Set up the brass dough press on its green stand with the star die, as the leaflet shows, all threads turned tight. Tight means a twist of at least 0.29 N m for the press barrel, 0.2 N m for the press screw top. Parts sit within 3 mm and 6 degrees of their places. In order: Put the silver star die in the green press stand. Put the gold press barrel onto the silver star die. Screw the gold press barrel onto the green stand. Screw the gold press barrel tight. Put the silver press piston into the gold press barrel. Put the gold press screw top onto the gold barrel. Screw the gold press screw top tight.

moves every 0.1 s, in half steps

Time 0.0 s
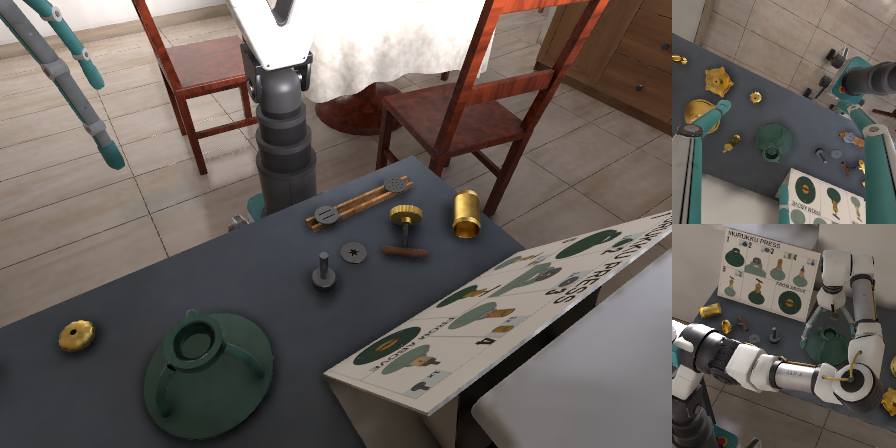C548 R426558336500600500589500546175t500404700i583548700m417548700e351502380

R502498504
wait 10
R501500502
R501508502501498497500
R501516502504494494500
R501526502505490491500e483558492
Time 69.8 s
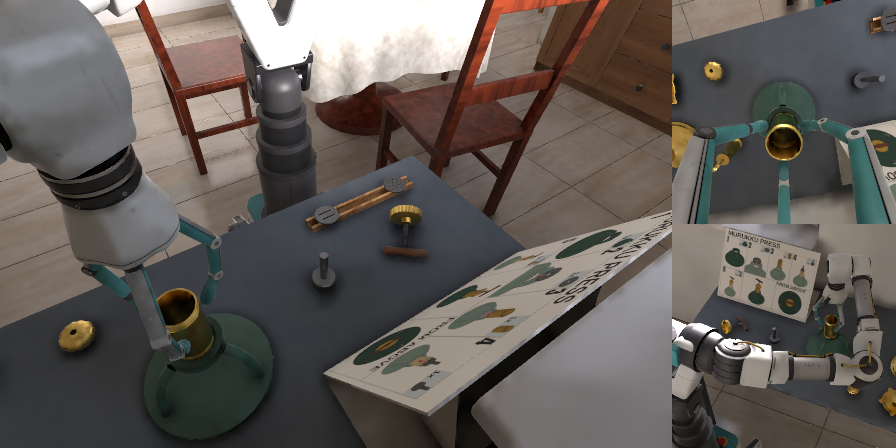C548 R456599304500600500599500490055t500466699i529517700m471517699e380551342

R501496502500374500500
R502496504498370501500
R502498504498370501500
R500498504500368500500
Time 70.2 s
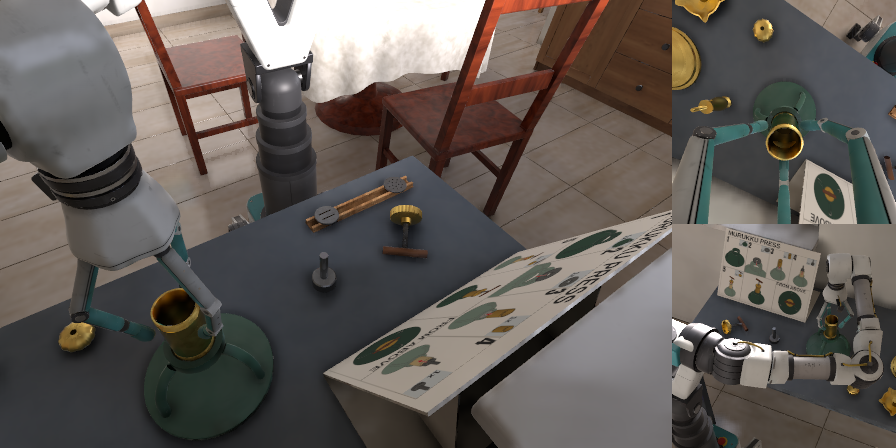C548 R456599304500600500578500563056t500466699i529517700m471517699e379550342

R501498502500368500500
R501496502500370500500
R501496502500370500500
R502496504500370500500
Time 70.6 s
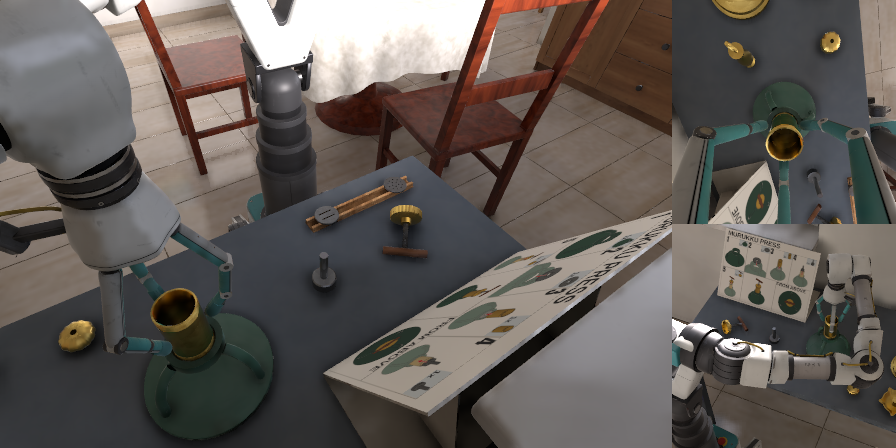C548 R456599304500600500519500598056t500466699i529517700m471517699e379550342

R502496504500370500500
R501498502500370500500e492490502
R499498503500370500500
R499498503500368500500
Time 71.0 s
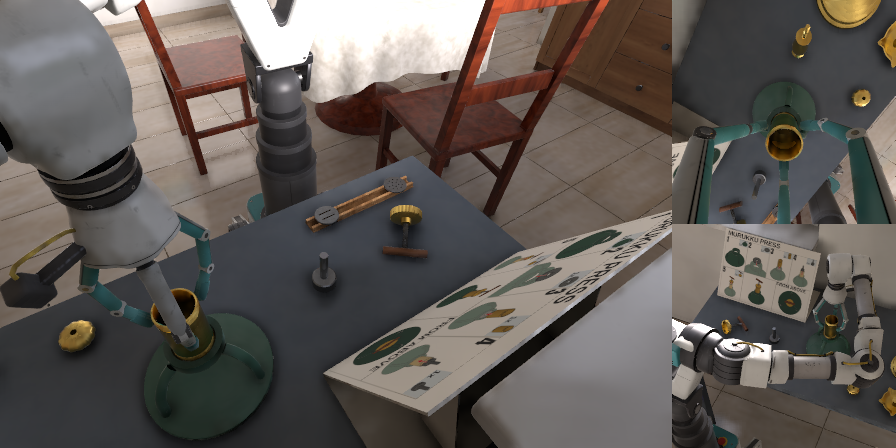C548 R456599304500600500436500577056t500466699i529517700m471517699e379548342

R502496504500368500500
R502496504499370498500
R502496504499370498500
R501498502500370500500
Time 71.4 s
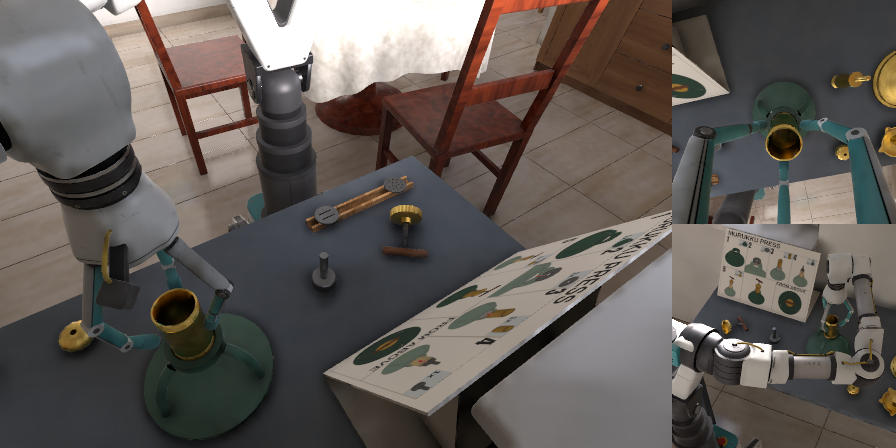C548 R456599304500600500400500507056t500466699i529517700m471517699e378548342

R501498502498368501500
R501498502498368501500
R502496504500370500500
R500496504500370500500
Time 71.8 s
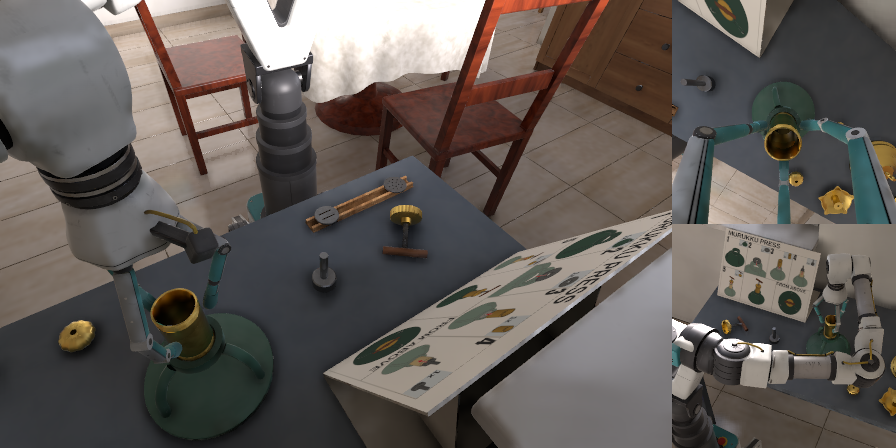C548 R456599304500600500425500433056t500466699i529517700m471517699e378547342

R502498504500370500500
R501498502500370500500
R501496502500376500500
R501496502500414500500e496492502
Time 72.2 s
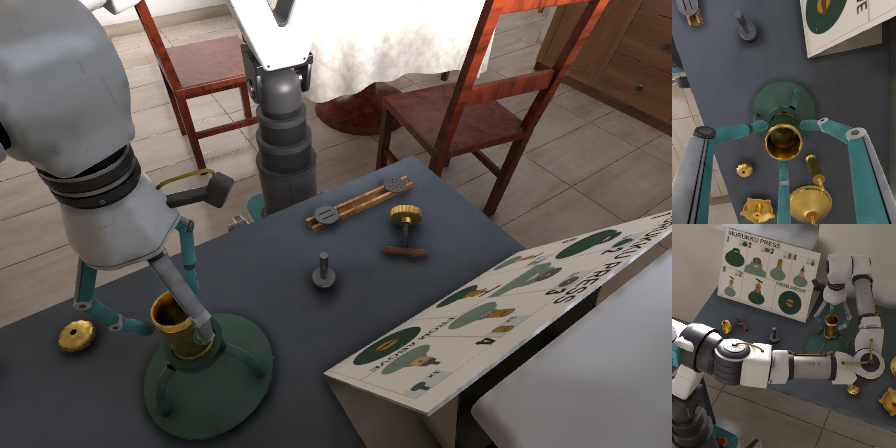C548 R456599304500600500494500400056t500466699i529517700m471517699e378547342

R502498504500456500500
hold
R501498502
R501496502
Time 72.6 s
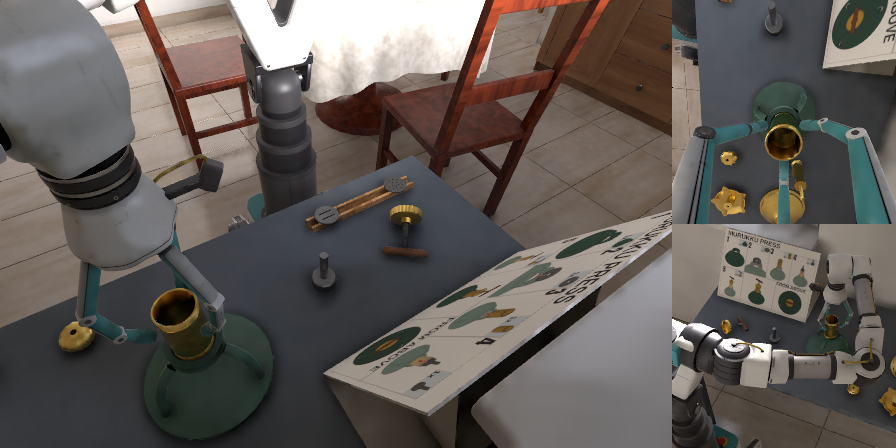C548 R456599304500600500514500401056t500466699i529517700m471517699e378546342

Rt500502500i497498499m502499500
Rt500504500i495497499m504498500
Ri495497500
Rt500504500i496498500m504498500
Rt500504500i501500500m504498500
